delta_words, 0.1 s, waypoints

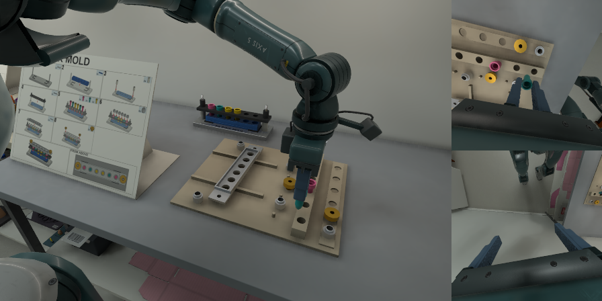R 62 -67 -117, 0 100 0, 8 0 100, 110. L 139 334 389, 0 100 0, -40 0 -92, 21. Base. Camera 425, 0 54 84, 100 0 0

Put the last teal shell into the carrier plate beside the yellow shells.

R right 0 L left 15 up 12 away 73 tipaway 0 close 5 B500500500
